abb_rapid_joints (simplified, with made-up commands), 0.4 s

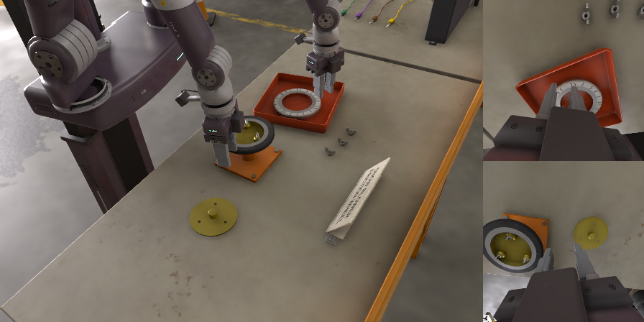R joints -10 11 44 103 1 21 1, 370 -131 129, 1 1 -100, 14 -99 -1, 42. L joints 9 45 22 85 0 27 -42, 487 254 70, 1 0 -100, -55 -83 -1, 27. Torso joints 830. Base. Camera 724 -712 750, -35 63 -69, 91 40 -9
T_ROB_R: MoveAbsJ [-10.2,11.2,44.0,103.5,0.9,20.7,1.2], v10, fine, tool0;
T_ROB_R: g_MoveTo 42.3;
T_ROB_L: MoveAbsJ [8.6,45.1,21.8,85.2,-0.1,27.4,-42.0], v10, fine, tool0;
T_ROB_L: g_MoveTo 27.0;
Set_torso [830.5];
Set_base [0.0,0.0,0.0];

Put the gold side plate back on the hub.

T_ROB_R: MoveAbsJ [2.4,19.2,49.6,100.2,-1.6,10.3,5.9], v300, fine, tool0;
T_ROB_R: g_MoveTo 39.3;
T_ROB_L: MoveAbsJ [0.2,57.0,14.5,69.0,-0.3,38.8,-19.6], v300, fine, tool0;
T_ROB_L: g_MoveTo 18.0;
Set_base [0.1,0.1,0.0];
